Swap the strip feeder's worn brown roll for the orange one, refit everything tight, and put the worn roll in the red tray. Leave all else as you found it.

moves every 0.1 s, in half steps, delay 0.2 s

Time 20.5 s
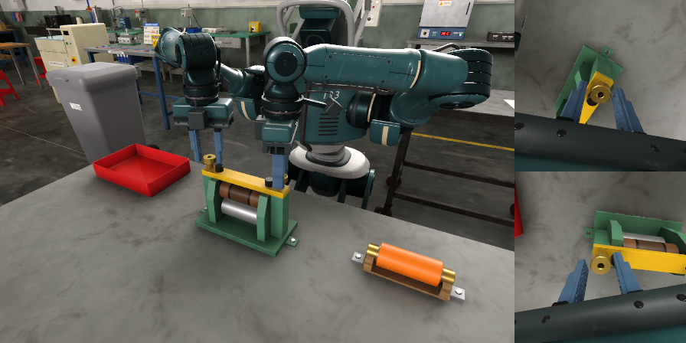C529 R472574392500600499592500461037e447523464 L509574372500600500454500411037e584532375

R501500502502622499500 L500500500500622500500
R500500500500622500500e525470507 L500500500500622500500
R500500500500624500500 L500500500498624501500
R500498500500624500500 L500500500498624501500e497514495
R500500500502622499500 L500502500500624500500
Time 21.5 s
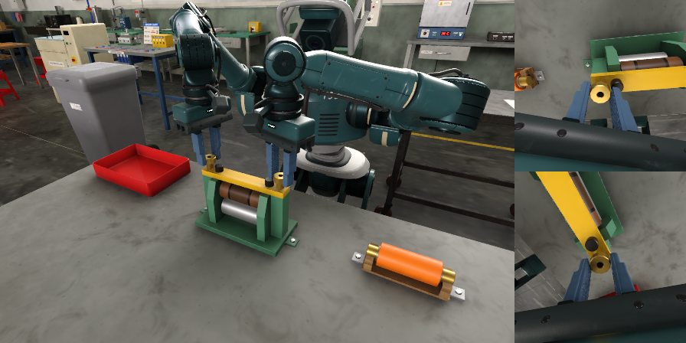C529 R472574392500600499426500433027e458512466 L509574371500600500438500578027e582540372

R500500500500450500500 L500500500500450500500
R500500500500404500500e479516496 L500500500500404500500e506482506
R500500500500380500500 L500500500500382500500
R500500500500378500500 L500500500500378500500
R501498502498378501500 L500500500500376500500
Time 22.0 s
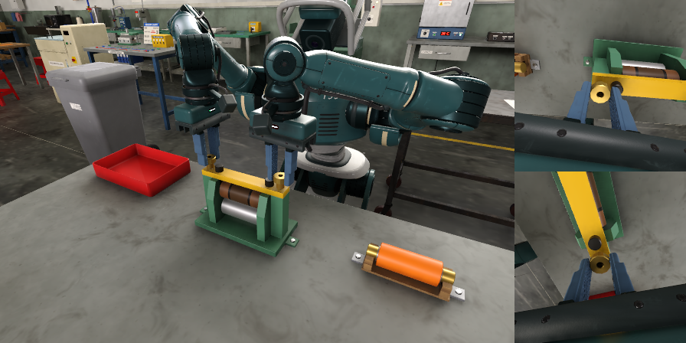C529 R472574392500600499463500407027e454515466 L509574371500600500410500544027e583537373

R501498502498378501500 L500500500502376499500e503478510
R501498502500376500500 L500500500502376499500
R501498502499376498500 L500500500500376500500
R501498502499376498500e484522496 L500500500500378500500
R499498503500376500500 L500500500502378499500
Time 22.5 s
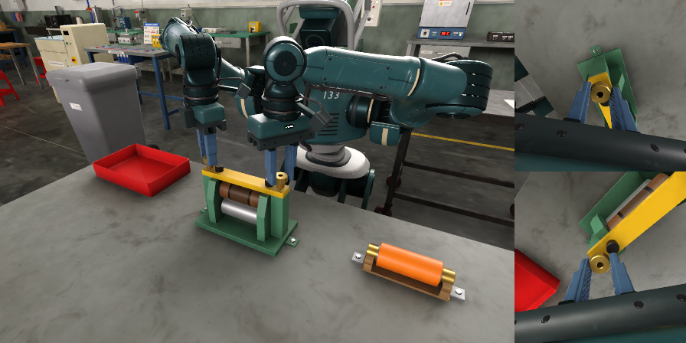C529 R472574392500600499567500426027e447522464 L509574371500600499421499438027e584532375

R499498503500376500500 L500500500502376499500e504474514
R499498503500378500500 L500500500502376499500
R499498503500378500500 L501500502502376499500
R498498504500378500500 L501500502502378499500
R498498504500376500500e489518497 L501500502502378499500e501476518
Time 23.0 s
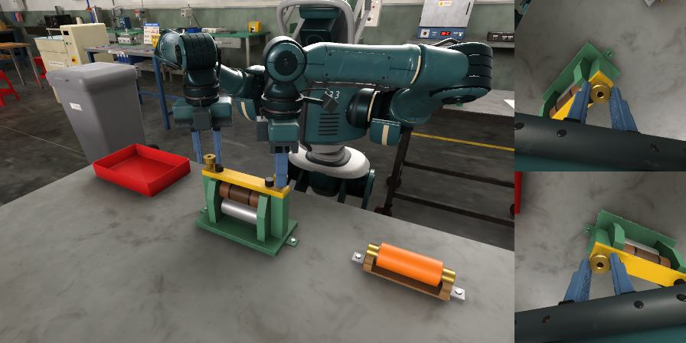C529 R473574392500600499596500528027e444528461 L509574371500600499521499402027e584526378

R498498504500376500500 L501500502503376501500
R497498502500378500500 L501500502503376501500
R497498502498378501500 L501500502502376499500
R497498502498378501500e494516497 L499498503502378499500e496472525
R497498502498376501500 L499498503502378499500
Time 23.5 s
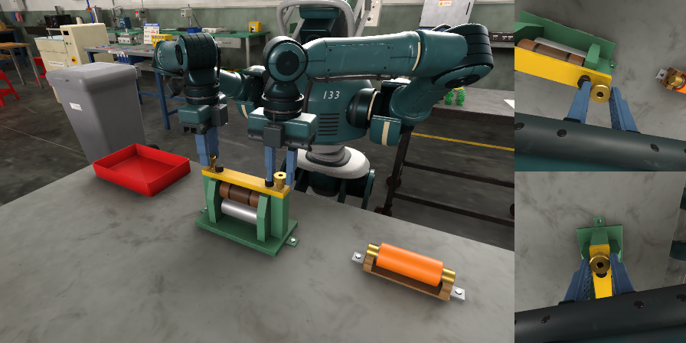C529 R473574392500600500517500599027e442534460 L509574371500600499597500477027e584520383

R496498500498378501500 L499498503502378499500
R496498500498378501500 L499498503502378499500
R496498500498378501500e495512496 L498498501502378499500
R497498499498384501500 L498498501502386499500
R497498499498426501500 L498498501500426500500
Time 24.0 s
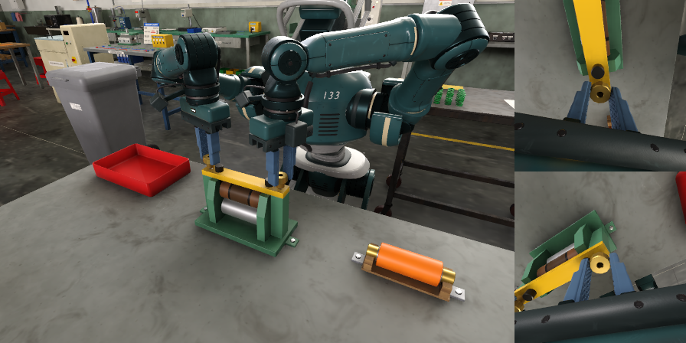C529 R473574393500600500419500558027e441539458 L509574371500600499564501577027e582513390

R497498499500480500510e502494503 L498498501500480500510
R497498499500546500500e505472513 L498498501500544500500e502508492
R497498499500596500500 L498500501500596500500
R500500500500620500500 L502502499500620500500
R502502499500624500500e506478510 L502502499500624500500
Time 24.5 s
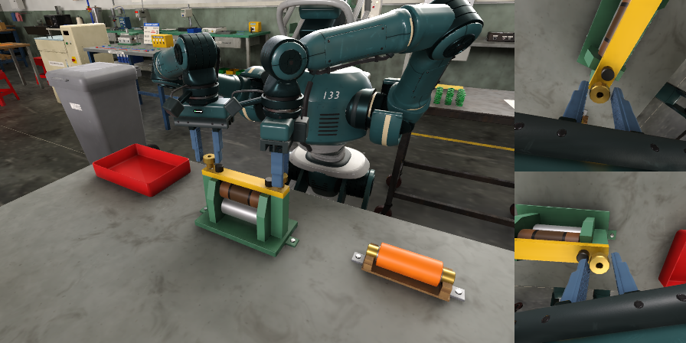C529 R472574393500600500409500540037e441536459 L509573372500600499546501589037e582513390

R502500499500622500500 L500500500500622500500
R500498500500622500500 L500498500498622501500e504524479
R500500500500624500500 L500500500498622501500
R500500500500624500500 L500500500498624501500
R500500500500622500500e510476510 L500502500500624500500
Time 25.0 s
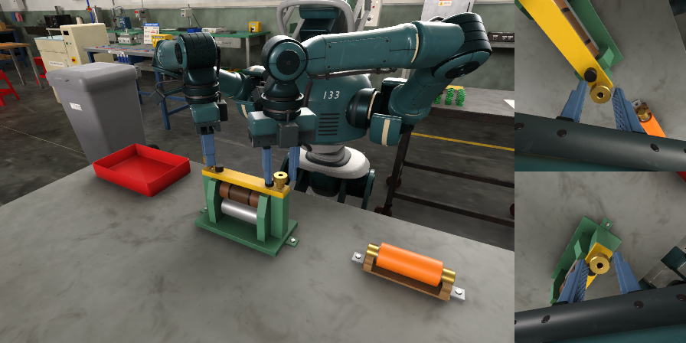C529 R472574392500600500496500600037e443530461 L509573371500600500600500497037e584520383

R500500500500622500500 L500502500500622500500
R500500500500622500500 L500500500498622501500e501520486
R500500500500624500500 L500500500498622501500
R500500500500624500500 L500500500498622501500
R500500500499624498500 L500500500500624500500
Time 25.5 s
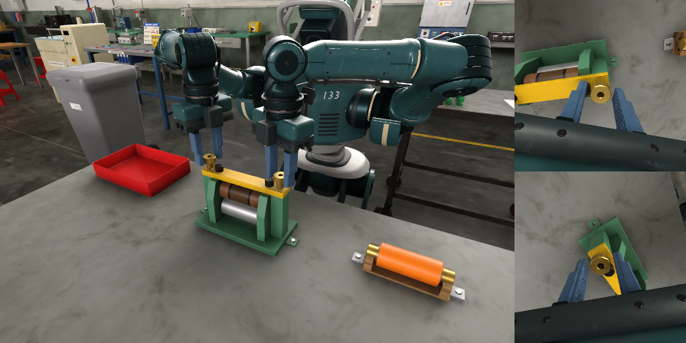C529 R472574392500600500588500547037e446525463 L509574371500600499541500409037e584527378

R500500500500622500500 L500500500500624500500e498518489
R501500502502622499500 L500500500500624500500
R503500501502622499500 L500500500498622501500
R500500500500624500500 L502502499498622501500
R500500500500624500500 L500500500498624501500e496518493
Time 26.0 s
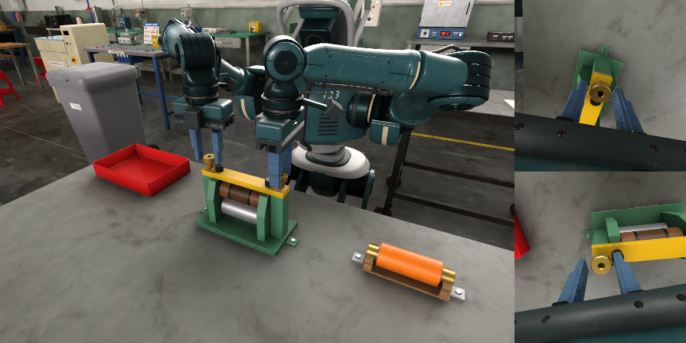C529 R472574393501600500581499441037e450519465 L509574371500600500436500424037e584533375

R500500500500622500500e529472506 L500500500499622498500
R500500500502622499500 L498500501499622498500
R500498500502622499500e520480502 L500500500500624500500
R500500500500622500500e509492499 L500500500500624500500
R500500500500616500463 L500500500500614500463
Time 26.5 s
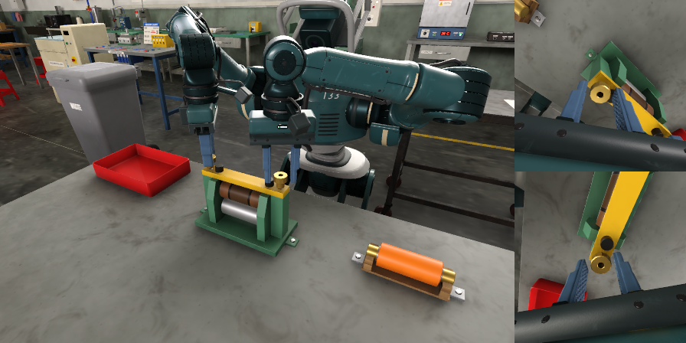C529 R472574393501600499482499402037e456513466 L509574371500600499403500524037e582538373

R500500500502574499500 L500502500500572500500
L500500500500528500500
R500500500500504500500
hold
hold
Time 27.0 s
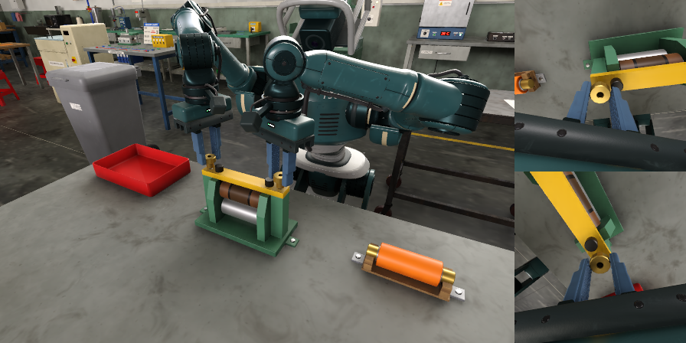C529 R472574392500600499426500433027e458511466 L509574371500600500439500579027e582540372

hold
hold
L501500502
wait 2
R500500500500450500500 L501500502500450500500
R500500500500400500500 L501500502500400500500e506482506
R500500500500378500500 L499500503500378500500
R500500500498378501500 L501500502500378500500
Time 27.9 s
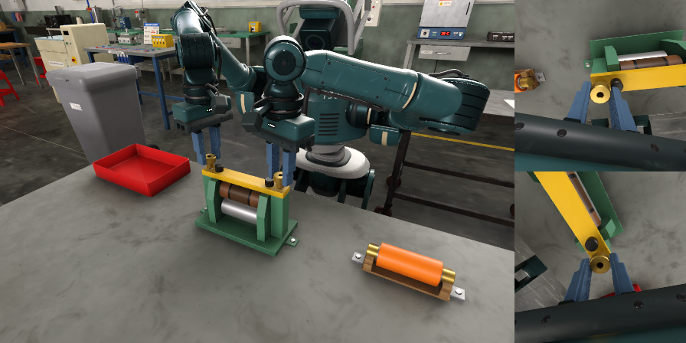C529 R472574392500600499443500418027e455513466 L509574371500600500422500563027e582538372

R501500502498376501500 L501500502502376499500
R501500502500378500500 L501500502502378499500e503478510
R501500502500378500500 L499500503502378499500
R501500502499376498500e482522497 L499500503500376500500
R501500502499376498500 L499500503502376499500
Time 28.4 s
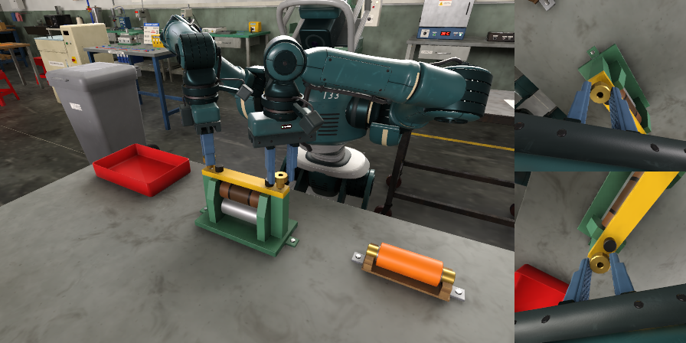C529 R472574392500600500549500413027e449521464 L509574371500600499409499458027e584533375

R499500503499378498500 L499500503502378499500
R499500503499378498500 L499500503502378499500e504476514
R499500503500376500500 L499500503503376501500
R499498503500376500500 L499500503503376501500
R499498503500378500500e489518497 L499500503502378499500
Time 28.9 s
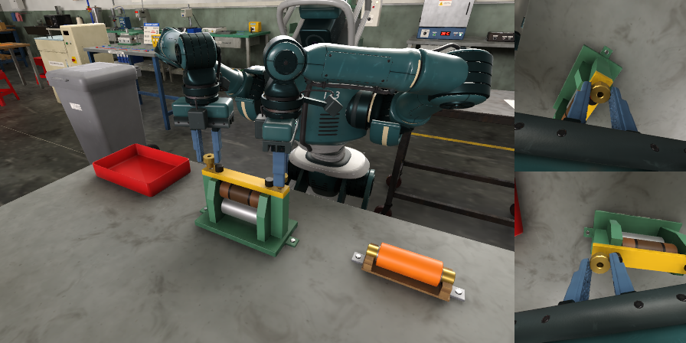C529 R473574392500600499600500506027e445527462 L509574371500600499499499400027e584528378

R498498504500378500500 L499500503502378499500
R498498504500376500500 L499498503503376501500e501472518
R497498502500376500500 L499498503503376501500
R497498502498378501500 L499498503503378501500
R497498502498378501500e494516497 L499498503500378500500
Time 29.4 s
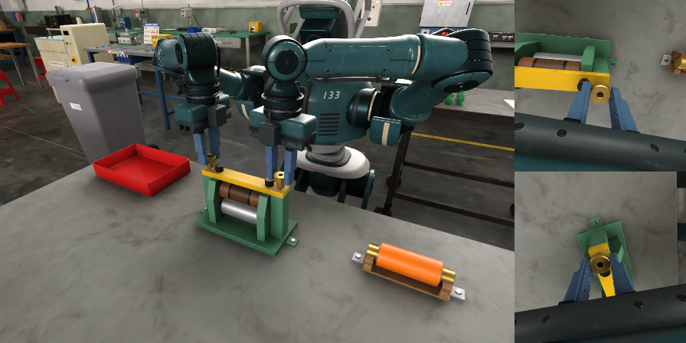C529 R473574392500600500538500592027e442533460 L509573371500600499590500455027e584521382

R497498502500378500500 L499498503500378500500
R497498502498378501500 L499498503502376499500e495470528
R496498500498378501500 L499498503503376501500
R497498499500376500500e498510497 L499498503502378499500
R497498499500384500500e502494503 L499498503502386499500
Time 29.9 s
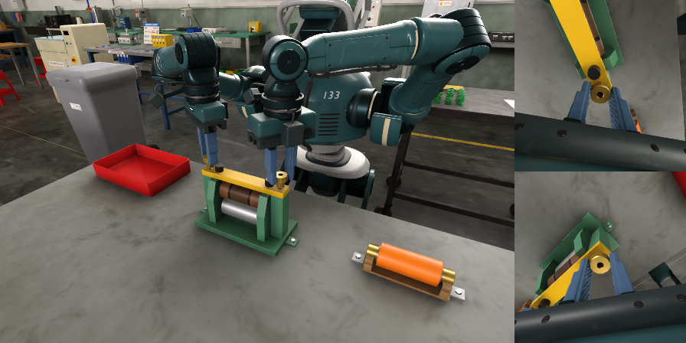C529 R473574392500600499434501575027e441538458 L509573371500600499579501561026e583514388

R497498499498426501500 L499498503502426499500
R497498499498480501510 L499498503500480500510
R497498499500546500500 L499498503500546500500
R500500500500596500500e504482507 L501500502500596500500
R502500499500618500500 L501502497500618500500
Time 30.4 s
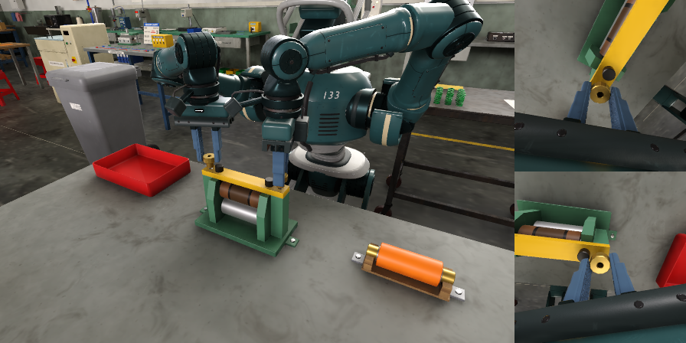C529 R472573392500600499403500523036e441537459 L509573372500600499530501595034e582511391

R500500500500622500500 L500500500500622500500
R500500500499624498500e508480509 L500500500500624500500e505526476
R501500502500624500500 L500500500500622500500
R501500502500622500500 L500500500498622501500
R500500500502622499500e509478508 L500500500498622501500
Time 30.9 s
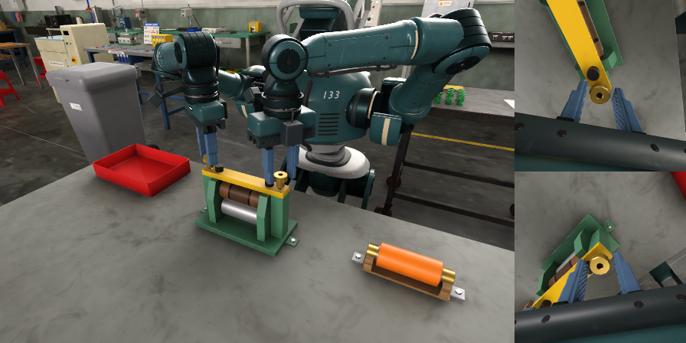C529 R472573392500600499474501597037e443531461 L509573372500600500598500519036e584519384

R500500500501622497500 L500502500498622501500
R500500500500622500500 L500500500500622500500
R502500499500624500500 L500500500500624500500e499520487
R502500499500624500500 L500500500498624501500
R500500500500624500500e517472509 L500500500498624501500
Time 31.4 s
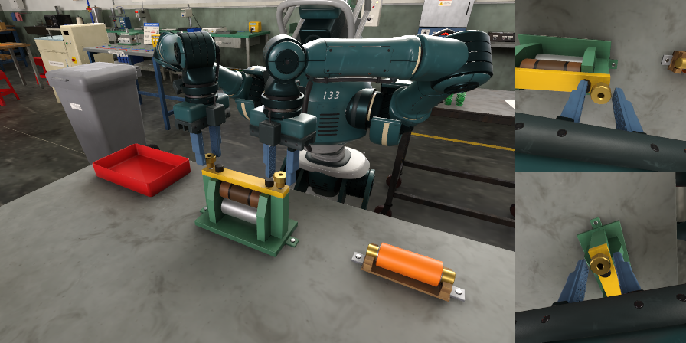C529 R472573393500600500575500566037e445526463 L509573372500600500560500420036e584526379

R500500500500622500500 L500500500500622500500
R500500500500622500500 L500500500500622500500
R500500500502622499500 L500500500498622501500
R500500500502622499500e523472508 L500500500498622501500e498516492
R500500500500622500500 L500502500500622500500
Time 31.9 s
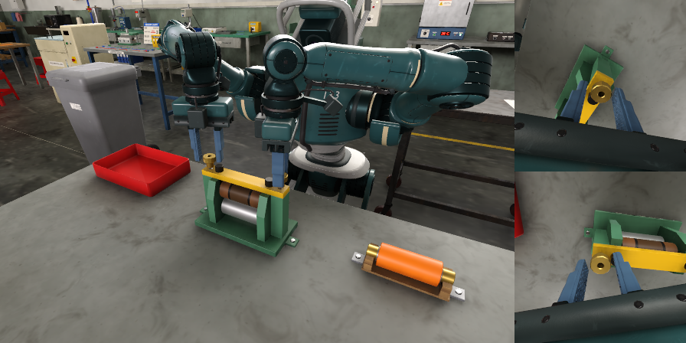C529 R472573392500600499592500460037e449520464 L509573372500600500454500411036e584532375

R501500502500624500500 L500500500500624500500
R500500500502622499500 L500500500498624501500
R500500500502622499500 L502500499498622501500e499514494
R500500500501622502500e514488501 L500502500499622498500
R500498500501624502500e503496501 L500500500499622498500
